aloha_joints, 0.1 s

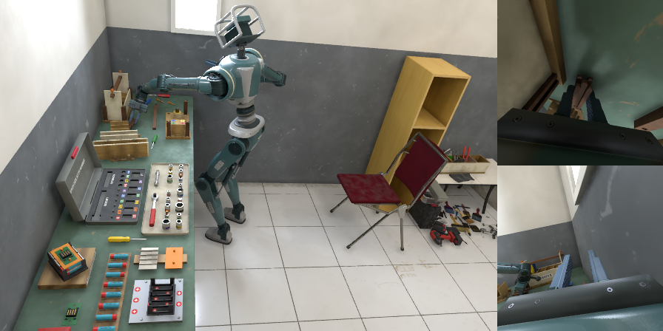R joints -48 48 29 136 -120 -9 -7, 397 -327 287, 94 29 20, 29 -96 0, 31. L joints 81 8 -122 43 79 -82 -22, 591 247 22, 2 58 -82, -90 -35 -26, 24. Torso joints 416. Base. Camera -745 1898 1143, 26 -79 -56, -92 -39 11
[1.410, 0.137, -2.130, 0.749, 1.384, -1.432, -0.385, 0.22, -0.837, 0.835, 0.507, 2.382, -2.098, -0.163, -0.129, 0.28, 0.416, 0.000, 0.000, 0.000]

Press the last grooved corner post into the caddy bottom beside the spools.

[1.409, 0.136, -2.130, 0.748, 1.384, -1.432, -0.385, 0.00, -0.837, 0.835, 0.507, 2.382, -2.097, -0.162, -0.129, 0.28, 0.416, 0.000, 0.000, 0.000]
